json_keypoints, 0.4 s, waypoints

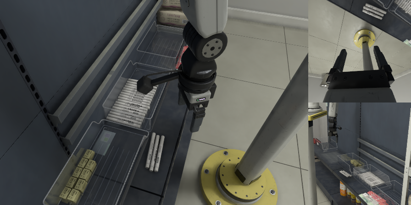R 357 -46 326, 1 0 -100, -22 -98 0, 68. Camera 574 198 719, -31 -58 -75, -89 46 1
{"arm": {"points": [355.8, -45.7, 446.1, 366.9, -2.9, 326.2, 347.9, -88.9, 326.1]}}

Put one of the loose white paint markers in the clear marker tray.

{"arm": {"points": [359.8, -58.6, 389.8, 391.3, -25.1, 270.6, 337.1, -94.4, 269.3]}}
